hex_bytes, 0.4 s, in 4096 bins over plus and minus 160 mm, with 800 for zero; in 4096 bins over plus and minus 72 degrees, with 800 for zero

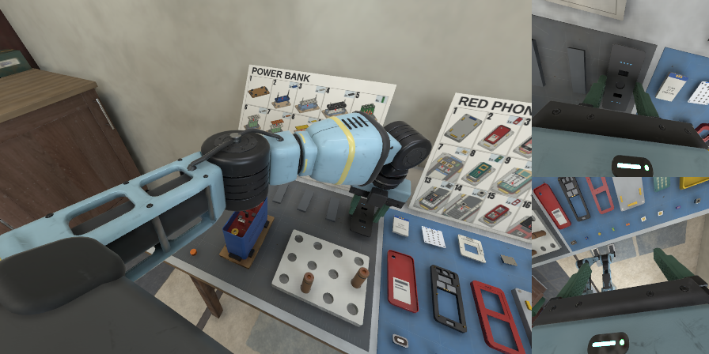R 390 237 -17, 0 100 0, 88 0 -47, 110. L 250 440 337, -1 100 2, 90 2 -43, 48. Base. Head 28 43. Camera 466, 0 68 73, 100 0 0

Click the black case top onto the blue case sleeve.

8008008008008008000007526C156E800800800A4A800800800800800
